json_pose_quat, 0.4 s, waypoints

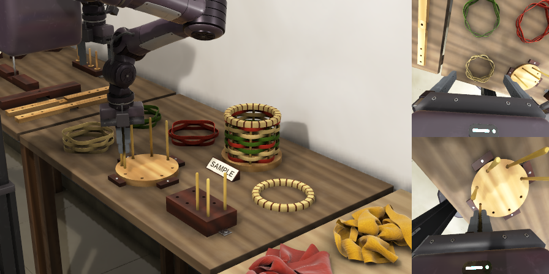R 276 -4 93, 0 0 -100, 88 -47 0, 6. L 373 285 236, 0 0 -100, 26 -97 0, 110. Base. Camera -565 -1444 821, 56 73 -39, 79 -61 -1
{"right": {"position": [0.276, -0.004, 0.093], "rotation": [0.001, 0.856, 0.517, 0.000], "gripper": 0.006}, "left": {"position": [0.373, 0.285, 0.236], "rotation": [0.000, 0.991, 0.130, -0.002], "gripper": 0.110}, "base": [0.000, 0.000, 0.000]}

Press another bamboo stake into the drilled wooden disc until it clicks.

{"right": {"position": [0.275, -0.005, 0.087], "gripper": 0.000}}
